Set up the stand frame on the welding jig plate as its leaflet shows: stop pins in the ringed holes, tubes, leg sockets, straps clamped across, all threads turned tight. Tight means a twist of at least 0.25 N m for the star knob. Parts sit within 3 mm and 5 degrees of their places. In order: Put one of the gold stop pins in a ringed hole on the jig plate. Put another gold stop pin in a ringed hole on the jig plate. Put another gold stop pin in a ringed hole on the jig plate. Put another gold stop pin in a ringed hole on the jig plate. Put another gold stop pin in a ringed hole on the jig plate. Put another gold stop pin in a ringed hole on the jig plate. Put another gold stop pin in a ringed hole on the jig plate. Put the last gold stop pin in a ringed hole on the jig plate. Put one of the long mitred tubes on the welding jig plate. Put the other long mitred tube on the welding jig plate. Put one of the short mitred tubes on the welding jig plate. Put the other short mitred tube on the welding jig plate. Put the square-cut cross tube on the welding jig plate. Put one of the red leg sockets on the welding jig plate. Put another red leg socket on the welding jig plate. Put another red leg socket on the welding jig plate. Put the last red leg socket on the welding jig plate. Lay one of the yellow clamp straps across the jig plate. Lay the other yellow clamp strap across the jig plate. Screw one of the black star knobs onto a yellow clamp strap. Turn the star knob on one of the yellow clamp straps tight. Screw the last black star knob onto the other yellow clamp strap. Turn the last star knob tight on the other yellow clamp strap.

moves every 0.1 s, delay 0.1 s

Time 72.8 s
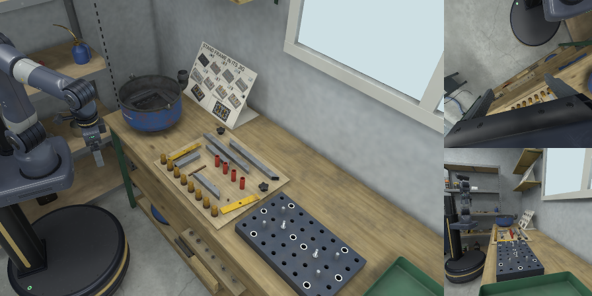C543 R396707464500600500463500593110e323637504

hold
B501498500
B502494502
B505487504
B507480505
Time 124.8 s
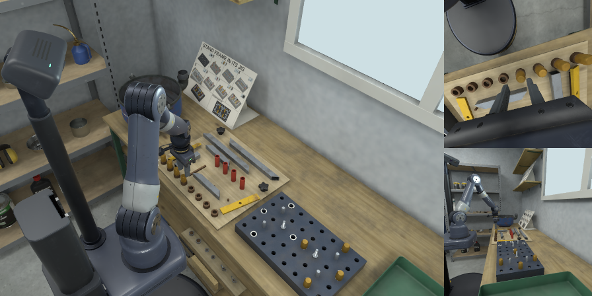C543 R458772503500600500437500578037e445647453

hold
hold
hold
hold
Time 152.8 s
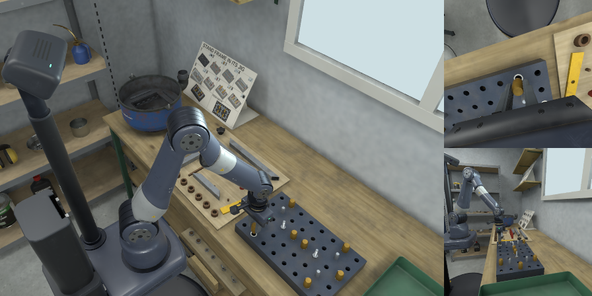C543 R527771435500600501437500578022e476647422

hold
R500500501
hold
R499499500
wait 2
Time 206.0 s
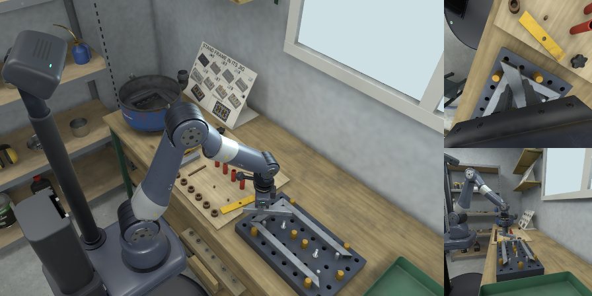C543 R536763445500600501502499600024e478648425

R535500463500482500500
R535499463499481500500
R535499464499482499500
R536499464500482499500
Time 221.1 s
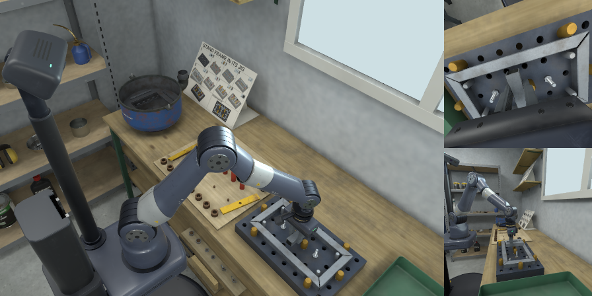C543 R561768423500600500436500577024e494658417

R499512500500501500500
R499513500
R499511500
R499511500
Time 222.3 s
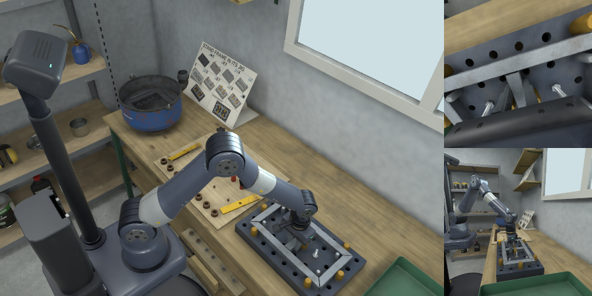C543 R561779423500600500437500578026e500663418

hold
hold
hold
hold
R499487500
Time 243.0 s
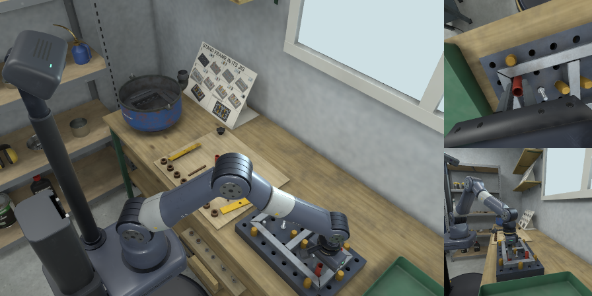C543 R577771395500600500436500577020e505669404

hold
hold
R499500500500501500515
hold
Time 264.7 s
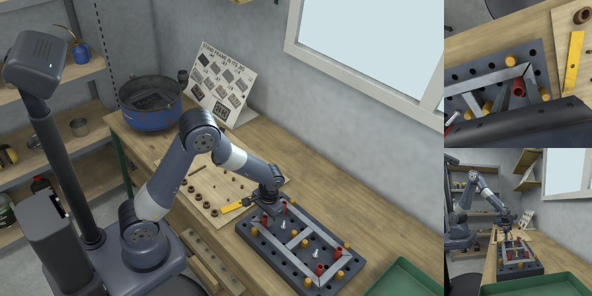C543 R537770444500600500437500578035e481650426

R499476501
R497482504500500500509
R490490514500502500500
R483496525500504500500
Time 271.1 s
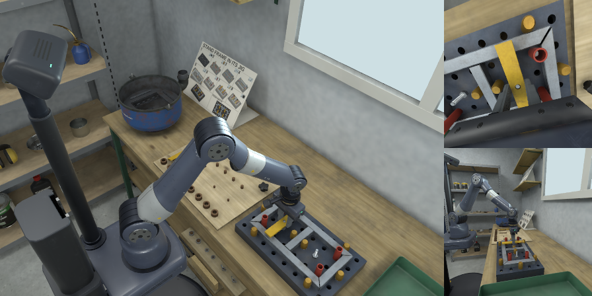C543 R555773442500600500437500578029e493658427

R499505499
hold
hold
R500501500500500500512
hold
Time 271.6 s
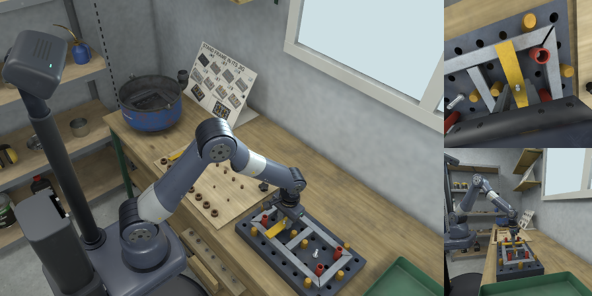C543 R555774442500600501437500578030e494659427

hold
R499499499
hold
hold
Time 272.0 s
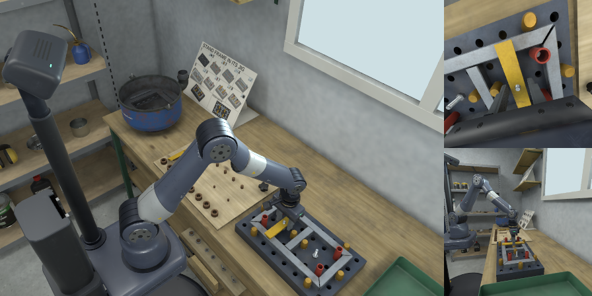C543 R555774442500600501437500578041e494659427

hold
R499489500
R499480501
R495481505
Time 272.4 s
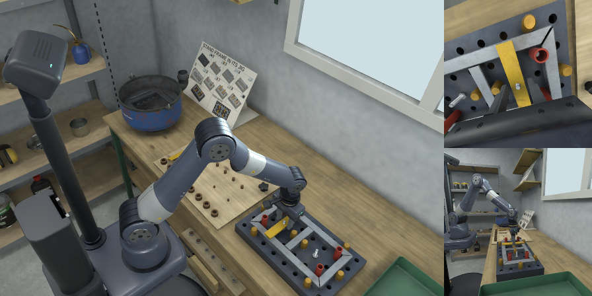C543 R555770442500600501437500578041e492657426

R489487511
R478494522
R470498531499500500500
R465499536
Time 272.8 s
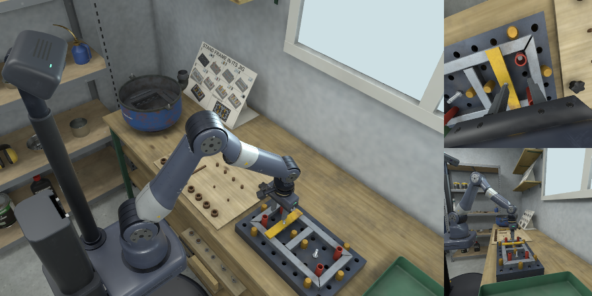C543 R546767451501600500437500578041e485654430

R463499539499500499500
R463499537
R463499538499500499500
R464499538
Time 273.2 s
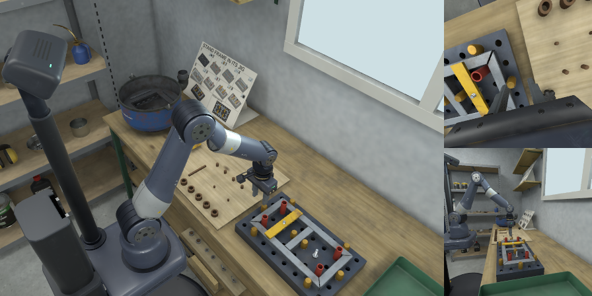C543 R530767469502600498437503578041e476650438

R464500538499500500500
R463500538499500499500
R462500539499500499500
R463499539499500499500
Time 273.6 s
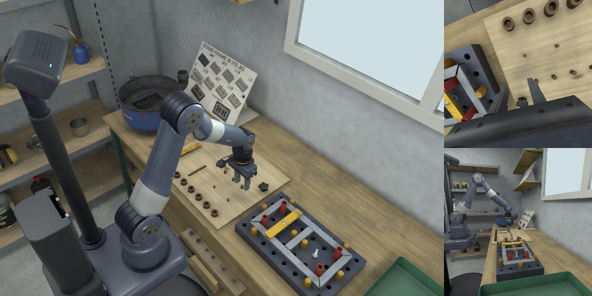C543 R514767486504600496437506578041e469650446

R464499539
R463499539499500500500
R463500538499500500500
R464500538499500499500
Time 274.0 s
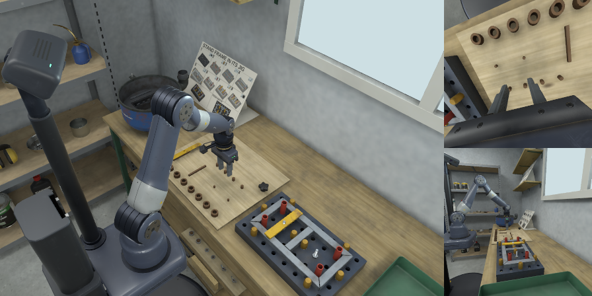C543 R498767503505600493437508578041e462651455

R464499538
R464500537499500499500
R464500538
R463500539499500499500
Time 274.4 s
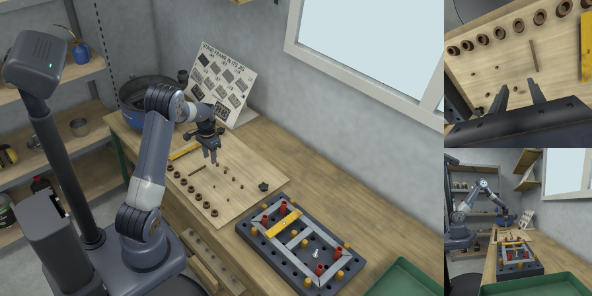C543 R482767521507599491438511577041e454655464

R464501537
R463503537499500500500
R463505538
R466509536500500500500
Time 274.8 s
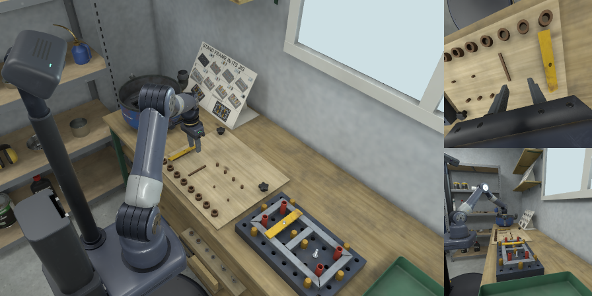C543 R466768538508599489438513577041e447663475

R469514532
R478518522
R488518512
R496511504
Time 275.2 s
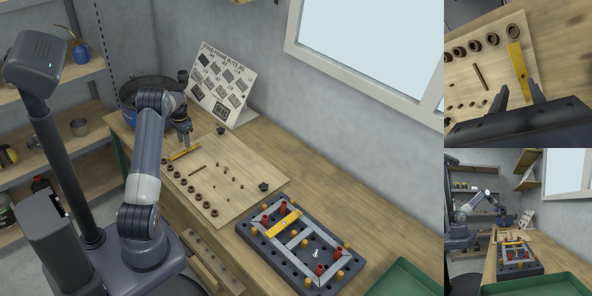C543 R456776549508599489438514577041e443672484

hold
R500499499
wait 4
R500498498
R500498498500500499500
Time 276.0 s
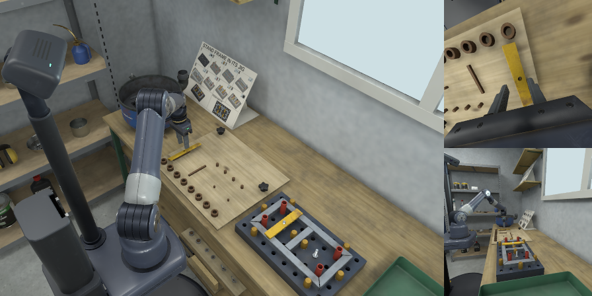C543 R455776549508599489438513577041e443672484

hold
hold
hold
R501510499
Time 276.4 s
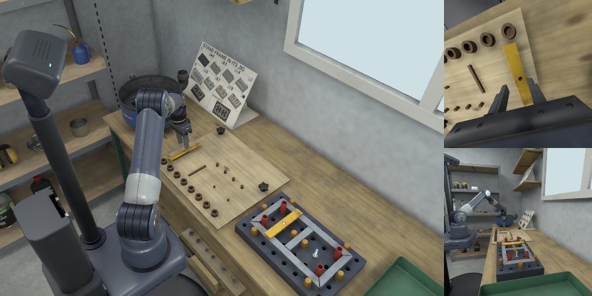C543 R455776549509599489438514577041e443672484

R501519499
R501520499
R500516499
R500513499
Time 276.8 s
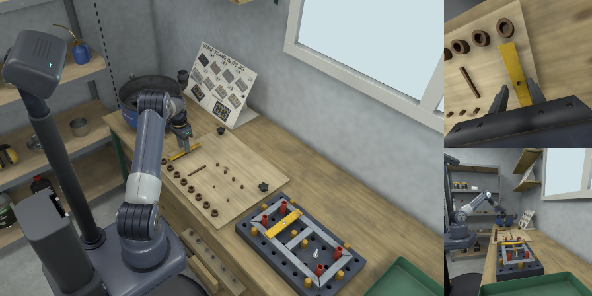C543 R456785549509599489438514577041e443677487

R500510499
R500505499
hold
hold
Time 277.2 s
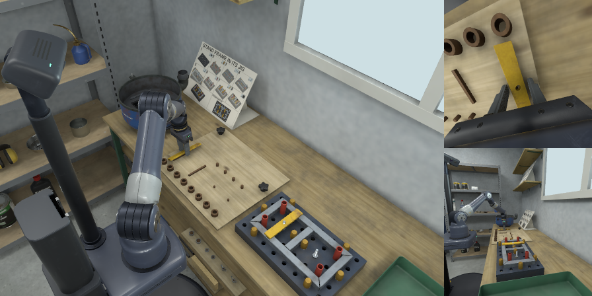C543 R456787549509599489438514577041e443678488

hold
R500499499500500500460
R500499499500500500460
R500499499500500500460
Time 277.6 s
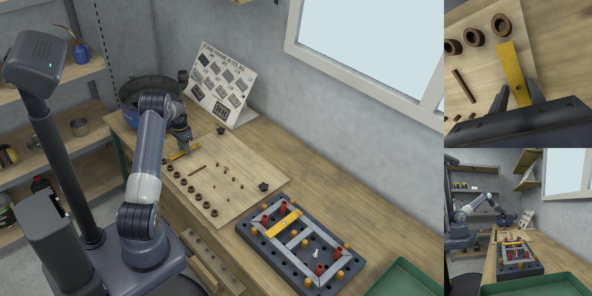C543 R456787549509599489438514577032e443678488

hold
hold
hold
R501486499
R502472497
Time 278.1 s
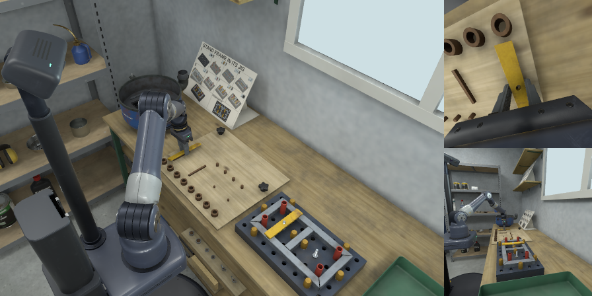C543 R456786549509599489438514577030e443677488

R508460491
R515456482
R523460474501500501500
R528468468
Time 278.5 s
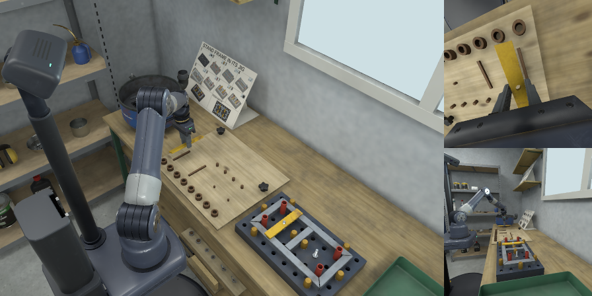C543 R462769542508599490438513577030e446665477

R532476463501500501500
R534483462502500502500
R536488460503500502500
R535492460503500502500
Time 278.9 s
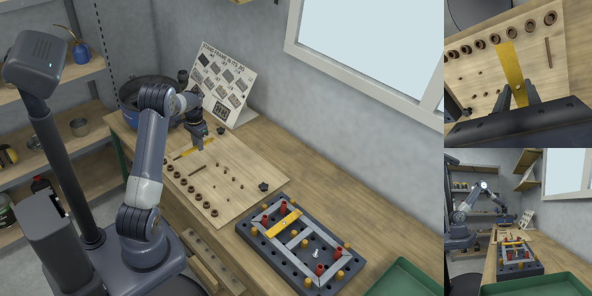C543 R477761525505600494437508578030e452654464

R535495460503500503500
R536496459503500503500
R536497460503500503500
R536498460503500503500
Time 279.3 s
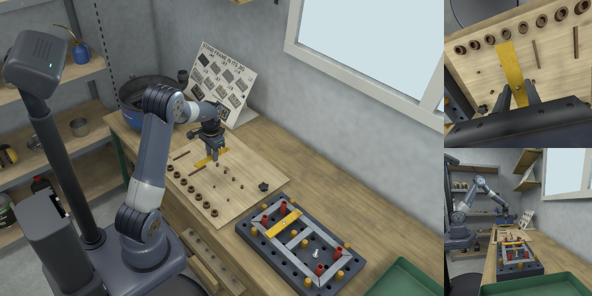C543 R493760508501600499437501578030e459649452

R535498460503500502500
R535498460504500502500
R535498461504500503500
R536499460503500503500
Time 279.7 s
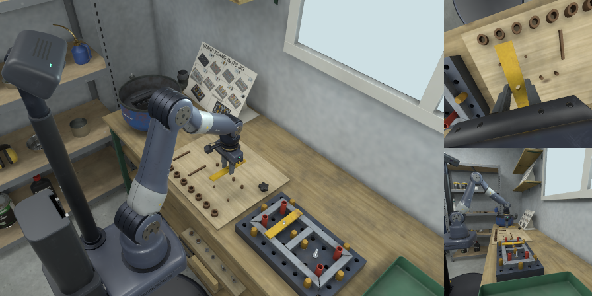C543 R510760489495600506437493577030e465647442

R535499461503500503500
R536499459503500503500
R536498460503500502500
R536499460503500502500
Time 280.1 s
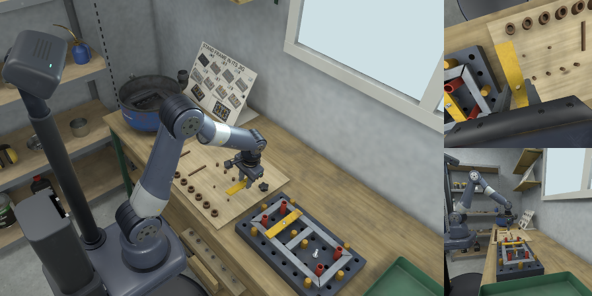C543 R524760473492599510437487577030e473648434

R535499461503500503500
R535498460503500503500
R535498460504500503500
R536499460504500503500
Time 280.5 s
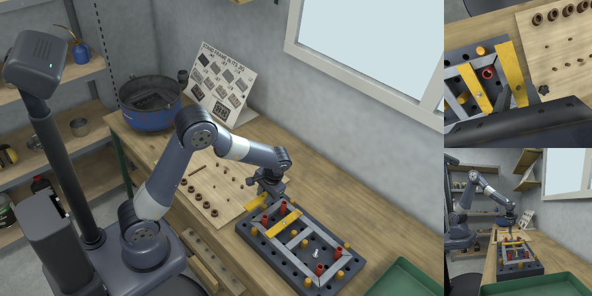C543 R540760456487598516438479576030e483652427

R535499461503500502500
R535499461503501502500
R535499460503501503500
R535499460503500503500
